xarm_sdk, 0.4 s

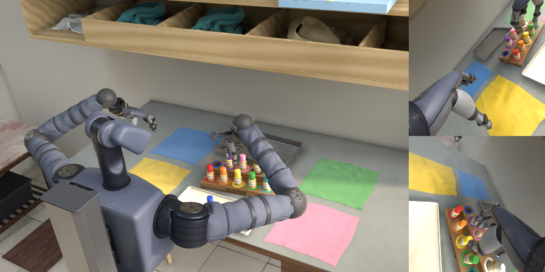R 547 -89 156, 1 0 -100, 65 76 0, 37, tips 15 21 124, 24 73 125, 6 73 125, -10 40 66, -21 39 59. L 470 260 222, 0 0 -100, -94 34 0, 96, tips 15 12 123, 21 -106 124, 4 -106 125, -13 -107 122, -28 -104 102. Base. Camera -686 -818 1128, 71 48 -52, 51 -85 -10
right.set_servo_cartesian([547.5, -88.6, 156.4, 179.8, 0.3, 139.8])
right.set_gripper_position(329)
right.move_thumb(15.3, 20.6, 124.4)
right.move_index(24.1, 72.8, 125.4)
right.move_middle(6.5, 72.9, 125.1)
right.move_ring(-9.8, 40.4, 65.7)
right.move_little(-21.4, 39.4, 59.3)
left.set_servo_cartesian([470.0, 259.7, 222.2, -180.0, -0.2, -110.0])
left.set_gripper_position(850)
left.move_thumb(15.1, 12.0, 123.1)
left.move_index(21.1, -105.7, 124.2)
left.move_middle(4.0, -106.2, 125.3)
left.move_ring(-12.5, -106.9, 121.6)
left.move_little(-28.1, -104.4, 102.2)
base.move(0.0, 0.0, 0.0)

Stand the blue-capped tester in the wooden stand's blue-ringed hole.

right.set_servo_cartesian([467.3, -84.3, 144.9, 180.1, 0.0, 139.9])
right.set_gripper_position(326)
right.move_thumb(15.4, 20.5, 124.4)
right.move_index(24.0, 72.8, 125.3)
right.move_little(-21.3, 39.4, 59.4)
left.set_servo_cartesian([470.0, 260.0, 222.1, -179.9, -0.2, -110.0])
